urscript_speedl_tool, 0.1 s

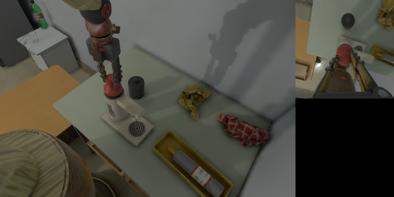R -132 518 462, 0 100 0, 94 0 -34, 39. Camera 801, 1 81 58, 100 -2 0

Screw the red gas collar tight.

speedl(in_tool([0.000, 0.000, 0.000, 0.00, 0.00, 0.00]), a=5)
rq_move(159)
